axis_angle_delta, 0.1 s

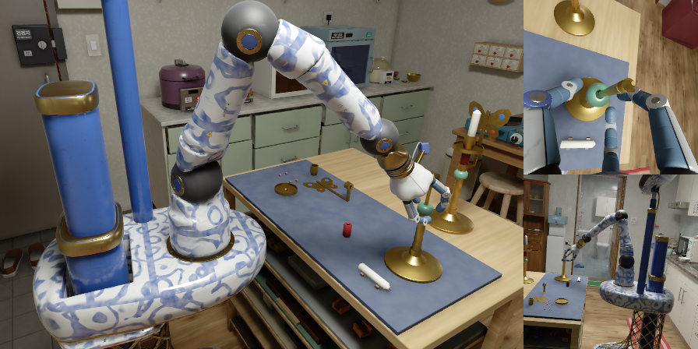R 562 -172 964, 65 -6 -76, -9 -100 0, 47, tips 0 -53 147, 17 10 145, -19 11 146. Base. Camera -70 -757 1410, 31 85 -43, 94 -34 2

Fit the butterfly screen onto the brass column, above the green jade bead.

gripper: 5.4; thumb: 0.0 0.1 0.0; index: 0.6 0.4 0.1; middle: -0.4 0.2 0.1
base: 0.0 0.0 0.0
